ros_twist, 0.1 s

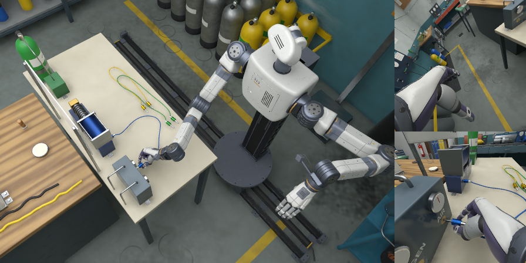R 716 -190 53, 64 0 -77, -1 -100 0, 5, tips 16 33 124, 16 61 125, 7 45 62, -10 43 56, -22 42 51. L 400 419 318, 0 0 -100, -100 0 0, 96, tips 15 12 123, 21 -106 124, 4 -106 125, -13 -107 122, -28 -104 102. Base. Camera 968 386 1567, -35 -31 -88, -75 65 6

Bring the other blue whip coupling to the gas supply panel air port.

right_twist: {linear: {x: 0.016, y: 0.003, z: -0.001}, angular: {x: 0.00, y: 0.00, z: 0.00}}
right_gripper: {position: 0.000}
right_thumb: {thumb_x: 0.000, thumb_y: 0.000, thumb_z: 0.000}
right_index: {index_x: 0.000, index_y: 0.000, index_z: 0.000}
right_middle: {middle_x: 0.000, middle_y: 0.000, middle_z: 0.000}
right_ring: {ring_x: 0.000, ring_y: 0.000, ring_z: 0.000}
right_little: {little_x: 0.000, little_y: 0.000, little_z: 0.000}
left_twist: {linear: {x: 0.000, y: 0.000, z: 0.000}, angular: {x: 0.00, y: 0.00, z: 0.00}}
left_gripper: {position: 0.096}
left_thumb: {thumb_x: 0.000, thumb_y: 0.000, thumb_z: 0.000}
left_index: {index_x: 0.000, index_y: 0.000, index_z: 0.000}
left_middle: {middle_x: 0.000, middle_y: 0.000, middle_z: 0.000}
left_ring: {ring_x: 0.000, ring_y: 0.000, ring_z: 0.000}
left_little: {little_x: 0.000, little_y: 0.000, little_z: 0.000}
cmd_vel: {linear: {x: 0.000, y: 0.000}, angular: {z: 0.00}}
